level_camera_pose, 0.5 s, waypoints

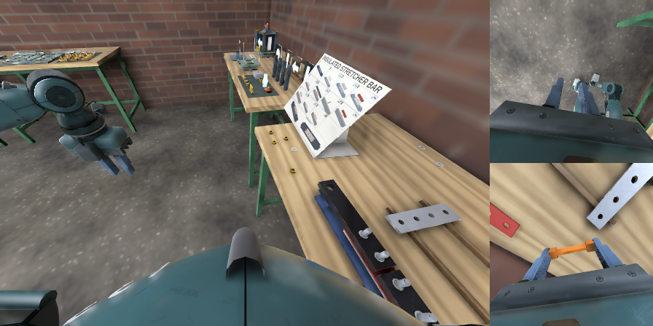R 661 332 208, -1 100 0, -89 -1 45, 79. L -329 326 291, 0 100 1, 100 0 5, 30. Base. Head 0 46. Camera 454, 0 72 70, 100 0 0
R665583302499600500411499545079 L418582323500600501600500505030 B500500500 E500500

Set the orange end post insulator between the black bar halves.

R665583302499600500411500545069 B386480466
